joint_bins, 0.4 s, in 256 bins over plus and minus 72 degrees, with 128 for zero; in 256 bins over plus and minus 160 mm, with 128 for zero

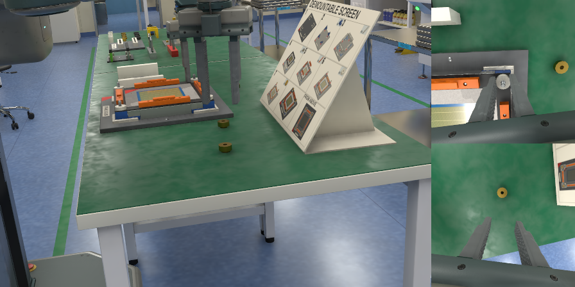R joints 90 76 -88 119 -89 92 -23, 477 -445 130, 0 0 -100, 91 -41 0, 46. L joints 85 33 -95 119 -97 85 2, 504 113 54, 0 0 -100, 99 11 0, 25. Torso joints 663. Base. Camera 299 -1424 385, 15 93 -33, 98 -19 -7

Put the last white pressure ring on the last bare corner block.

128 128 128 128 128 128 128 92 128 128 128 128 128 128 128 90 128 128 128 128
